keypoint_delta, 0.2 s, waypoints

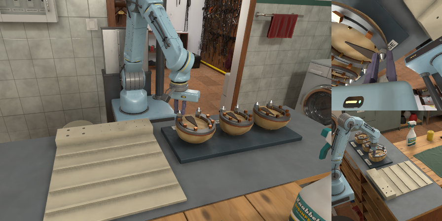R 58 365 756, 2 100 1, -94 1 33, 17. Base. Camera 486, 1 44 90, 100 -3 0

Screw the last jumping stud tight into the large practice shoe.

R503504503478500497519500502 B500500500
